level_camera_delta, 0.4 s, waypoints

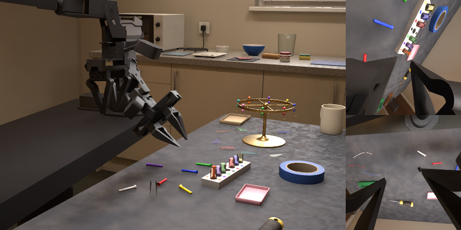R -131 213 961, 3 99 -11, 26 10 96, 66. L 22 333 1117, 65 66 -37, 65 -74 -17, 26. Camera 433, 0 23 97, 100 -1 0

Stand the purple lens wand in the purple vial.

R500500500 L461516536559553492499
